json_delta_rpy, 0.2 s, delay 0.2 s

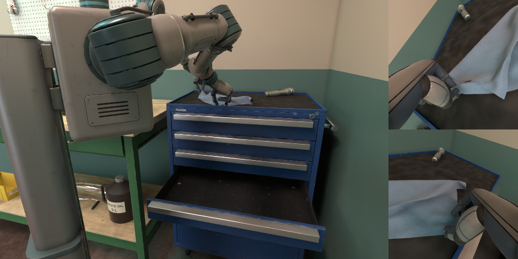R 570 267 403, 16 39 -91, 91 -42 -2, 12, tips 15 26 122, 15 70 123, 7 36 86, -8 31 78, -18 32 71. L 597 520 429, -2 -1 -100, -100 -1 2, 0, tips 16 -44 120, 17 -59 122, 7 -33 70, -8 -29 64, -17 -31 57. Camera -15 -597 606, 43 85 -30, 89 -46 -2

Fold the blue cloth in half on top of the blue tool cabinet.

{"right": {"position": {"x": -0.2, "y": -0.2, "z": -1.9}, "grip": 0.00, "thumb": {"thumb_x": 1.9, "thumb_y": 15.7, "thumb_z": -5.1}, "index": {"index_x": 2.5, "index_y": -14.6, "index_z": -3.6}, "middle": {"middle_x": 0.0, "middle_y": -1.5, "middle_z": -3.6}, "ring": {"ring_x": 0.0, "ring_y": -0.9, "ring_z": -3.6}, "little": {"little_x": 1.3, "little_y": -0.6, "little_z": -3.9}}}
